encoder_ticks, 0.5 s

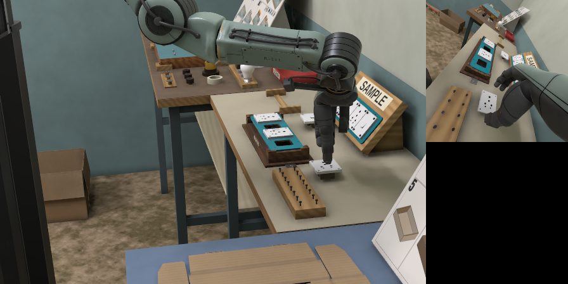R joints 11 28 56 36 -91 -102, 614 15 68, 1 0 -100, 1 100 0, 75, tips 19 9 148, 31 103 150, 8 103 150, -14 49 80. Torso joints 794. Base. Camera 528 -1388 619, -10 93 -36, 99 9 -4
2175,2368,2689,2462,1009,889,75,19,9,148,31,103,150,8,103,150,-14,49,80,794,0,0,2048

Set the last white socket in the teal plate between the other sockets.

2158,2452,2520,2429,991,725,76,19,9,148,31,104,150,8,103,150,-14,49,80,794,0,0,2048
